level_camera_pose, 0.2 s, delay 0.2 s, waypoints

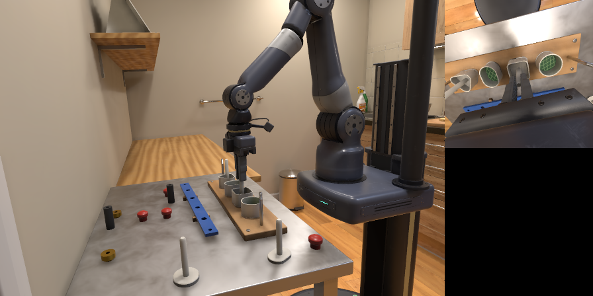R 41 239 752, 0 100 0, 34 0 -94, 11. Base. Camera 342, -1 20 98, 100 6 0
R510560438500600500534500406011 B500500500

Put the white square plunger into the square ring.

R510560438500600501534500406021
